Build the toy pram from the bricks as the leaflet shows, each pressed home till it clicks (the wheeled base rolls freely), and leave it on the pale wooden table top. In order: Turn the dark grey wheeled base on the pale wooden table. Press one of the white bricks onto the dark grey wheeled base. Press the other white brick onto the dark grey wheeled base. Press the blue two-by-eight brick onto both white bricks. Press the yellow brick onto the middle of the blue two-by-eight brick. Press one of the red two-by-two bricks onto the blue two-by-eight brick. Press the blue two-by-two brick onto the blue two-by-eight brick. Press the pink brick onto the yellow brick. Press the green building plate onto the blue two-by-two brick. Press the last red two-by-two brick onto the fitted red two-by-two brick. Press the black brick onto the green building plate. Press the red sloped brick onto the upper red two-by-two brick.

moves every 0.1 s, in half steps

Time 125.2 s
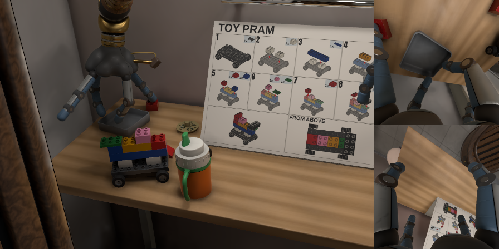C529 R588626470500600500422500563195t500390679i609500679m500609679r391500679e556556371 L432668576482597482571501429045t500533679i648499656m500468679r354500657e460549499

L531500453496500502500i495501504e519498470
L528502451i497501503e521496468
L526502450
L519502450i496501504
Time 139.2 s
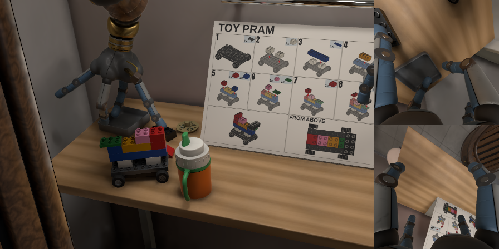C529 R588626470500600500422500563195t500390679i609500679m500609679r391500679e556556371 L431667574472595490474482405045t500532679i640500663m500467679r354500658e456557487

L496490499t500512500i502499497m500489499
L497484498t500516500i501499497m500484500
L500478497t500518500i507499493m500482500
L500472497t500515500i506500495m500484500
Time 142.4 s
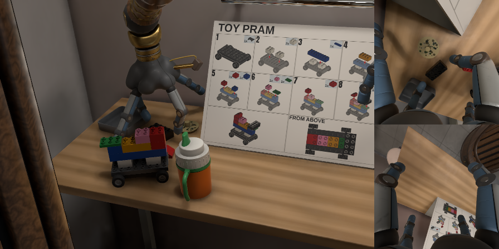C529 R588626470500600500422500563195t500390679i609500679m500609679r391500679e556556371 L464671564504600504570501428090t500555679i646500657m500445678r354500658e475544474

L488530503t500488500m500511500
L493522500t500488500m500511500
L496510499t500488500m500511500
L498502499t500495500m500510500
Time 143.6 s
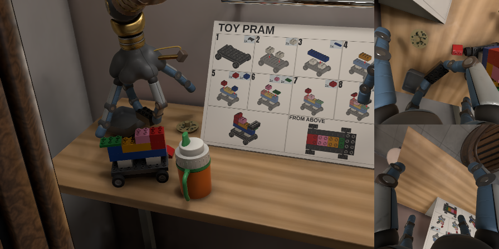C529 R589626470500600500422500563195t500390679i609500679m500609679r391500679e556556371 L456658557505600504556501417057t500537678i634500667m500460678r370500670e476543465

L443440436499538502500i492500505
L445448433497540500500i492500505r499500499
L447456427497538500500i492500505
L450462422497538500500i491500505
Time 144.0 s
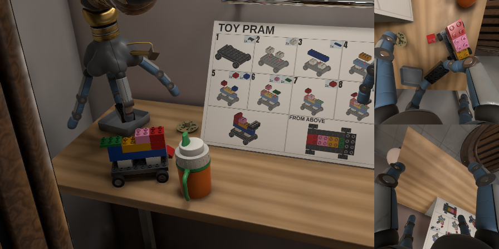C529 R588626470500600500422500563195t500390679i609500679m500609679r391500679e556556371 L445647541505600503530501405057t500537678i625500673m500460678r376500674e474546448

L458472418497538500500i491500504
L464482417497534500500
L471500427497528500500i495500502
L478514442498522499500
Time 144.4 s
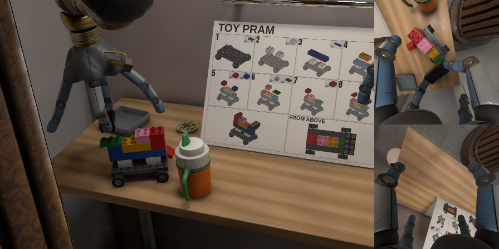C529 R588626470500600500422500563195t500390679i609500679m500609679r391500679e556556371 L438645525506600501507500400057t500537678i617500676m500460678r377500674e468547431

L486522468500514500500
L492522487
L496514495
hold
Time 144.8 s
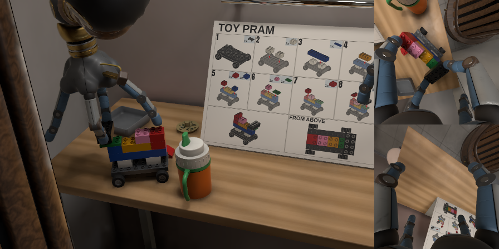C529 R588626470500600500422500563195t500390679i609500679m500609679r391500679e556556371 L437649522505600501502501400057t500537678i616500677m500460678r377500674e466548427

hold
hold
L497502498
L498506496498498499500
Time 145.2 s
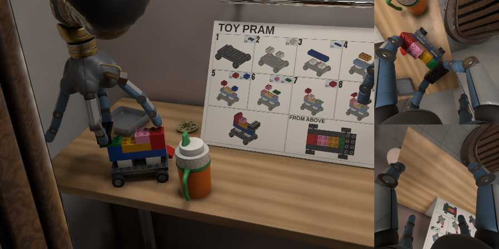C529 R588626470500600500422500563195t500390679i609500679m500609679r391500679e556556371 L437649522505600501503500400057t500537678i616500677m500460678r377500674e466548427

L498506496
L498506499
L497504500
L497504500
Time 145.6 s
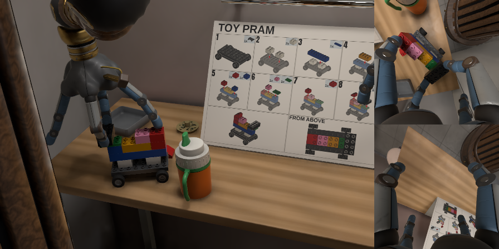C529 R588626470500600500422500563195t500390679i609500679m500609679r391500679e556556371 L437650521506600500503500400057t500537678i616500677m500460678r377500674e466548428

L496504499
L496504499
hold
L498504499
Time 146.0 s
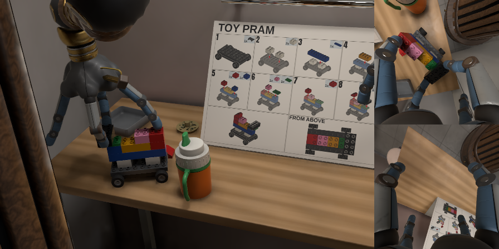C529 R588626470500600500422500563195t500390679i609500679m500609679r391500679e556556371 L437651521506600500503500400057t500537678i616500677m501460678r377500675e466548428

hold
hold
L497504500500500500500
hold
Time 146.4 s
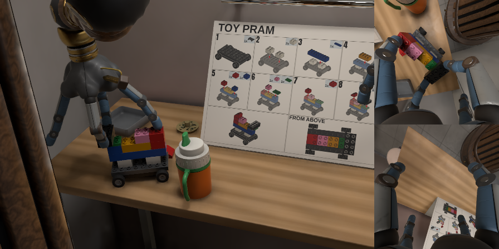C529 R588626470500600500422500563195t500390679i609500679m500609679r391500679e556556371 L437651521506600500503500400057t500537678i616500677m501460678r377500675e466548428

L498502499
L497498500
L497494500m499532484
L497492500
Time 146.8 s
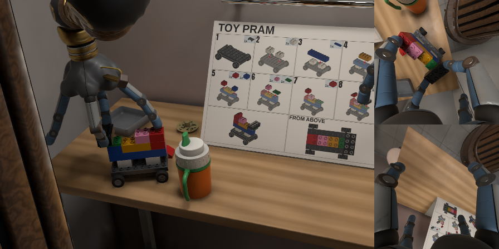C529 R588626470500600500422500563195t500390679i609500679m500609679r391500679e556556371 L437650522506600500503500400057t500537678i616500677m500460678r377500675e466548428

L498490499
hold
hold
hold
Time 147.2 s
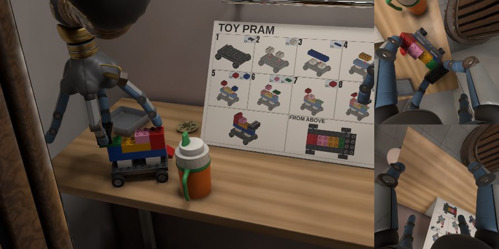C529 R588626470500600500422500563195t500390679i609500679m500609679r391500679e556556371 L437649521506600500503500400057t500537678i616500677m500460678r377500675e466548428

L497504500
L497506500501502498500
L496506499
L497504498
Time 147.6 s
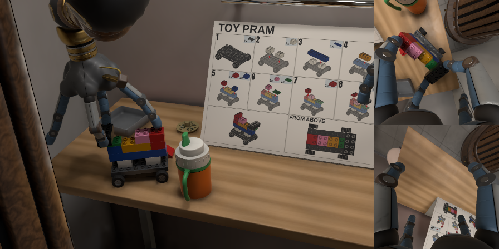C529 R588626470500600500422500563195t500390679i609500679m500609679r391500679e556556371 L437650521506600501503500400057t500537678i616500677m500460678r377500675e466548428

L497504500
L497504500
hold
L498502499
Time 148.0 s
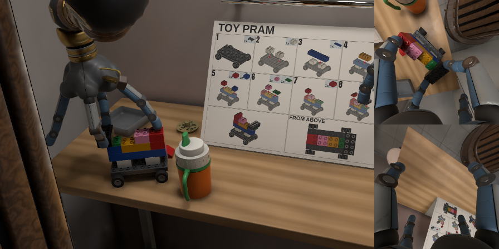C529 R588626470500600500422500563195t500390679i609500679m500609679r391500679e556556371 L437651521506600501503501400057t500537678i616500677m500460678r377500675e466548428

hold
hold
hold
L497506500
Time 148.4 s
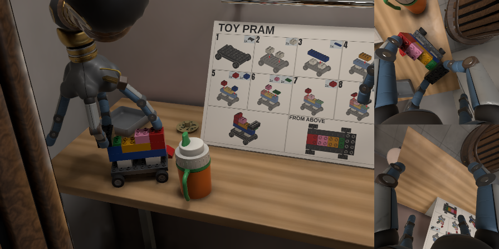C529 R588626470500600500422500563195t500390679i609500679m500609679r391500679e556556371 L437651521506600501503501400057t500537678i616500677m500460678r377500675e466548428

L497508500
L497512498t500478489m501533484
L497516498
Lt500477489m500534483
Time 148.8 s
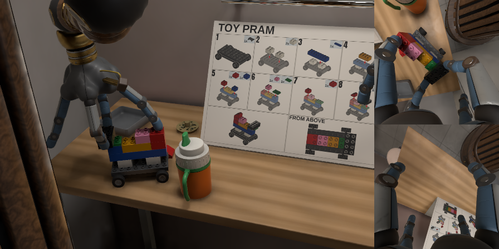C529 R588626470500600500422500563195t500390679i609500679m500609679r391500679e556556371 L437652521507600501503501400057t500536678i616500676m501460678r377500675e465549428

hold
Lt500476489m500536482
Lt500476488
Lt500481492m500528488r495500497
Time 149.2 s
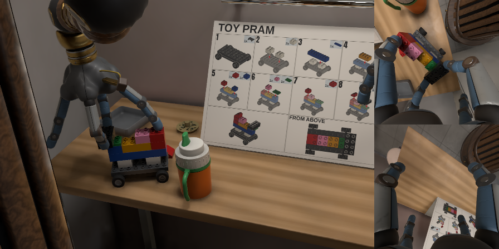C529 R588626470500600500422500563195t500390679i609500679m500609679r391500679e556556371 L437652521507600501503501400057t500536678i616500676m501460678r377500675e465549428

L496504499500500500500t500494498i499500500m500510497r498500499
L496500499500500497500t500501500i500499500m500500501r499500500
L496500499501500496500t500501500i501500500m500499500
L496500499500500493500t500502500i501500500m500499500
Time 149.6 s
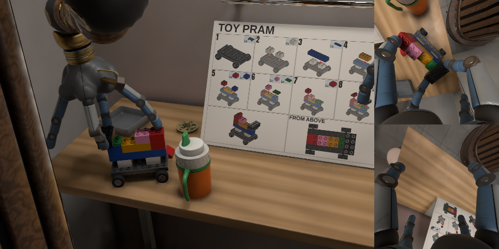C529 R588626470500600500422500563195t500390679i609500679m500609679r391500679e556556371 L437652521510599501503501400061t500539678i617499676m501458679r376500674e465549428

L496500499500502493500t500502499m500498499r502500501
L496498499t500508500i509500495m500494500r493500496
L497486500t500509500i519500489m500492500r486500490
L498470506500502500500t500507501i520500488m500494501r487500491
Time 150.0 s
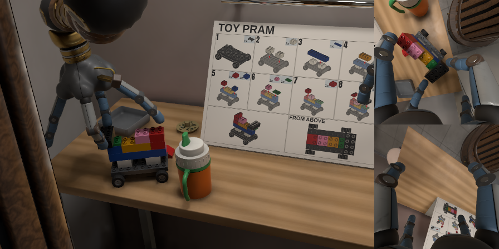C529 R588626470500600500422500563195t500390679i609500679m500609679r391500679e556556371 L437649522512599501502501400075t500547678i628499670m501452678r369500669e465549429

L498454526502510504500i518501488m499498500r489500492
L496448549506520512500i512501491r489500491
L499460566508528516500i509500493r491500492
L498478575507530517500i505500496m500501500
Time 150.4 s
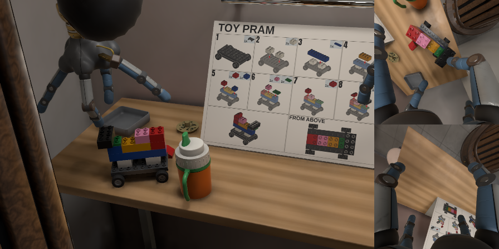C529 R588626470500600500422500563195t500390679i609500679m500609679r391500679e556556371 L437640533504600504485505401077t500548679i644500659m500451678r357500660e463552430

L496498576506530519500i503500498e454544533
L496512574508532520500e449544532
L497528569508532520500r499500499
L497542565506532519500
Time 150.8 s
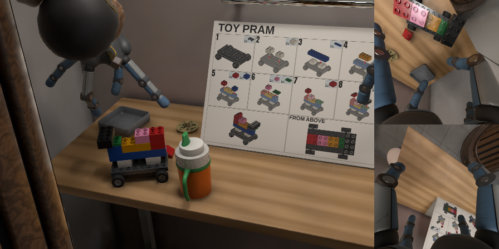C529 R588626470500600500422500563195t500390679i609500679m500609679r391500679e556556371 L436644549489599509462504408077t500548679i646500658m500452678r355500658e452561439

L497556562506530519500
L496564556506528519500
L497566542505522514500
L497560528504514508500
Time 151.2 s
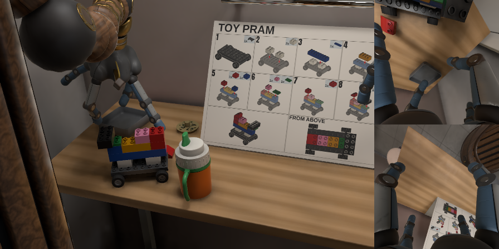C529 R588626470500600500422500563195t500390679i609500679m500609679r391500679e556556371 L435658560478597514445500417077t500548679i646500658m500452678r354500657e442568448

L499544514502508504500
L499528504
L498514499
hold
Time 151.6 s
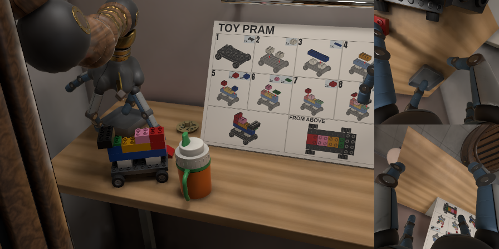C529 R588626470500600500422500563195t500390679i609500679m500609679r391500679e556556371 L435663562477596515443499418077t500548679i646500658m500452678r354500657e439570451

hold
hold
L497510500
L498520499
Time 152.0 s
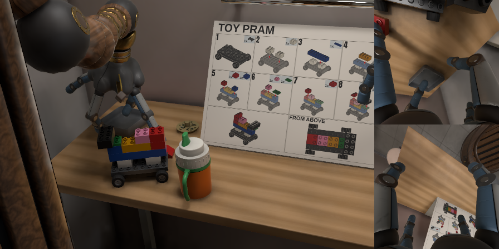C529 R588626470500600500422500563195t500390679i609500679m500609679r391500679e556556371 L435665562477596515443499418077t500548679i646500658m500452678r354500657e439570451

L498522499
L497518500
L496510499i499500501
L498506499i499500501
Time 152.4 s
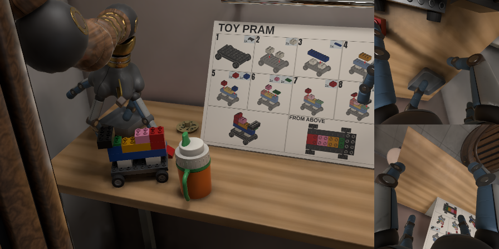C529 R588626470500600500422500563195t500390679i609500679m500609679r391500679e556556371 L435668562478597514443499418077t500548679i647500656m500452678r354500657e438570452

L507504497503500502500
L516502495
L529502491
L537502490i498499501
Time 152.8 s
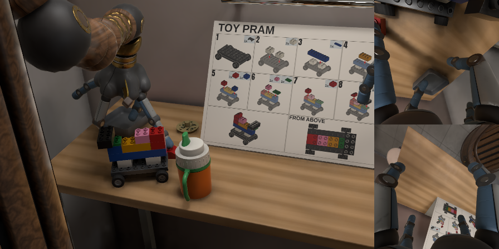C529 R588626470500600500422500563195t500390679i609500679m500609679r391500679e556556371 L440668561479597515443500418077t500548679i648500656m500452678r354500657e440570451

L538502488
L535502489
L527502493i496499503
L515504496i496500503
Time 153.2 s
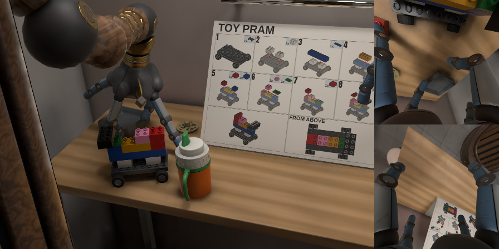C529 R588626470500600500422500563195t500390679i609500679m500609679r391500679e556556371 L447667559479597514443500418077t500548679i643500660m500452678r354500657e442568451

L505504496i496499502
Li504499495
Li506499493
Li507499492
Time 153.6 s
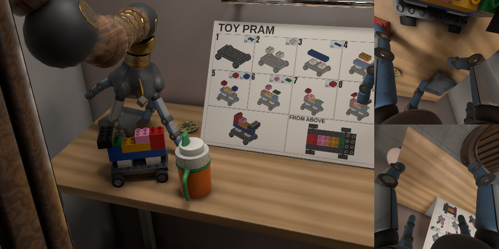C529 R588626470500600500422500563195t500390679i609500679m500609679r391500679e556556371 L448667559480597514443500418077t500548679i643500660m500452678r354500657e443568451

Li506499492
Li505499493
Li506499492
Li501499497
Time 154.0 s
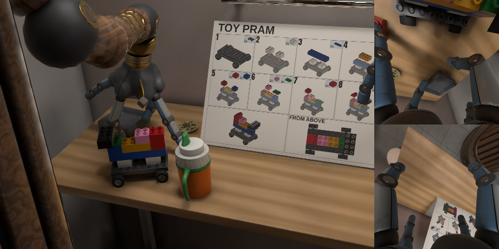C529 R588626470500600500422500563195t500390679i609500679m500609679r391500679e556556371 L448668559479597515443500418077t500548679i646499657m500452678r354500657e443568451

Li502500495
Li503500494
L497496500i504500493
L497488500i505500492
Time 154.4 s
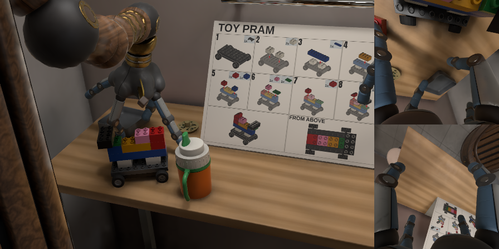C529 R588626470500600500422500563195t500390679i609500679m500609679r391500679e556556371 L448667559478597515443500418077t500548679i646500657m500452678r354500657e443568451

L498480499i506500491
L498474499i505500494
L498470499i501500499
L502466497500498500500i499500501
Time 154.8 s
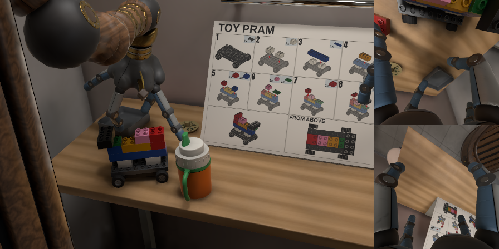C529 R588626470500600500422500563195t500390679i609500679m500609679r391500679e556556371 L448661559477596516443500418077t500548679i646500658m500452678r354500657e444568449

L526460492498492496500
L553454489499484492500i502500498
L577466482497476490500
L595482475497472488500
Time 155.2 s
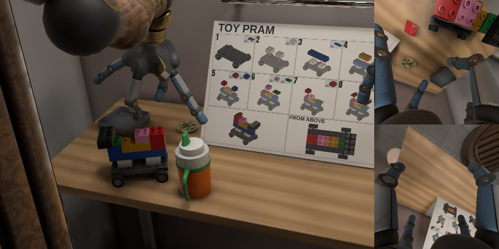C529 R588626470500600500422500563195t500390679i609500679m500609679r391500679e556556371 L462654555482598511455502411077t500548679i644500659m500452678r354500657e452563447

L598498467497468488500
L591512460495468486500e558460502
L565530448493474485500
L537544438493478485500
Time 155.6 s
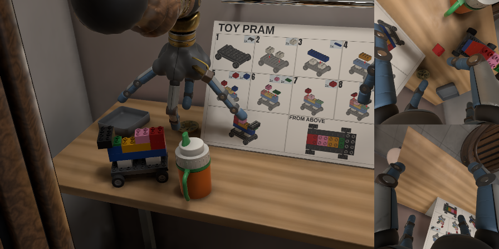C529 R589626470500600500422500563195t500390679i609500679m500609679r391500679e556556371 L479658545490599504476502403077t500548679i644500659m500452678r354500657e463555446

L510552445494486488500
L494550461496494492500
L488538479498498496500
L494526491
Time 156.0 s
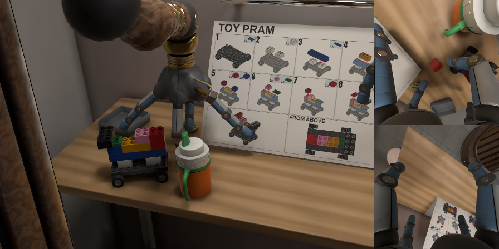C529 R588626470500600500422500563195t500390679i609500679m500609679r391500679e556556371 L479668538494600501481500402077t500548679i644500659m500452678r354500657e461556443

L498514496500500497500
hold
hold
hold
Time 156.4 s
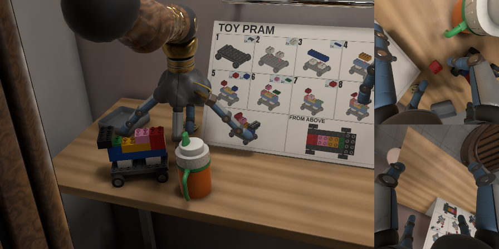C529 R589626470500600500422500563195t500390679i609500679m500609679r391500679e556556371 L480669538495600501481500402077t500548679i644500659m500452678r354500657e460557443

L497514500t500498500i502500498m500501500
L499530502t500492500m500507500
L498530503t500488500m500511500
L497522500t500488500m500511500
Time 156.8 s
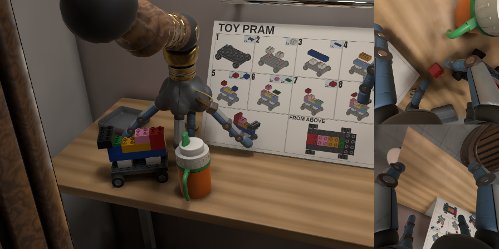C529 R588626470500600500422500563195t500390679i609500679m500609679r391500679e556556371 L480674538495600501481500402061t500539679i644500660m500459679r354500657e459558446

Lt500488500m500511500
L498502499500500500500t500488500m500511500
Lt500488500m500511500
Lt500492500m500512500
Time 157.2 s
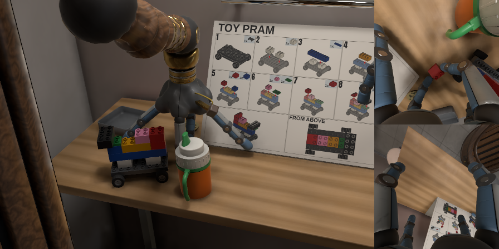C529 R588626470500600500422500563195t500390679i609500679m500609679r391500679e556556371 L480675538495600501481500402034t500525679i644500660m500471679r354500657e459558447

Lt500495500m500510500
Lt500497500m500505500
Lt500494497i502500498m500507496r501500501
L498498499t500485491i499500501m500519488r504500503
